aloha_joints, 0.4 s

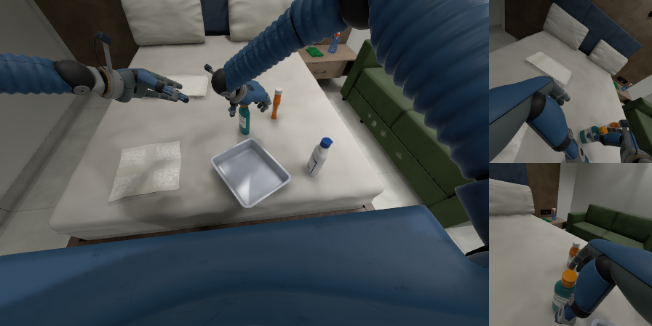R joints 106 0 41 78 74 69 -23, 841 -103 171, 35 8 -93, 40 -91 7, 122, tips 27 1 198, 37 148 200, 7 149 200, -22 149 194. L joints 113 51 48 105 65 12 -57, 766 172 320, 11 -85 -52, -90 -30 31, 154, tips 26 17 196, 37 -167 199, 7 -168 200, -22 -169 194. Torso joints 130. Camera 94 -6 734, 58 -7 -81, -12 -99 0
[1.974, 0.890, 0.835, 1.831, 1.141, 0.218, -0.999, 1.00, 0.026, 0.017, 0.196, 0.037, -0.167, 0.199, 0.007, -0.168, 0.200, -0.022, -0.169, 0.194, 1.847, 0.005, 0.719, 1.363, 1.295, 1.206, -0.396, 0.79, 0.027, 0.001, 0.198, 0.037, 0.148, 0.200, 0.007, 0.149, 0.200, -0.022, 0.149, 0.194, 0.130]

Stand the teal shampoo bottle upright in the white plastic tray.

[1.974, 0.890, 0.834, 1.831, 1.143, 0.217, -1.000, 1.00, 0.026, 0.017, 0.196, 0.037, -0.167, 0.199, 0.007, -0.168, 0.200, -0.022, -0.169, 0.194, 1.796, -0.016, 0.703, 1.312, 1.276, 1.188, -0.387, 0.59, 0.027, 0.016, 0.199, 0.037, 0.129, 0.200, 0.007, 0.129, 0.200, -0.022, 0.129, 0.194, 0.130]
